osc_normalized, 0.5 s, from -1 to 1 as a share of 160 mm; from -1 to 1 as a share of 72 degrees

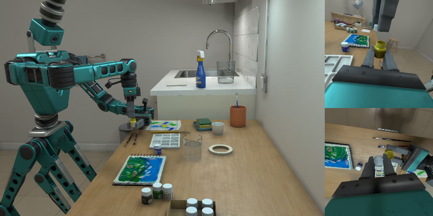R 484 -126 147, 0 0 -100, -31 95 0, 27. L 480 -93 82, -15 -99 0, -99 15 0, 28. Camera 796 -1256 451, -15 96 -24, 99 14 -5

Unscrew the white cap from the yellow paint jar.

[0.022, -0.250, -0.139, 0.001, -0.001, -0.611, 1.00, 0.005, -0.004, -0.004, 0.004, 0.000, 0.226, 0.99]
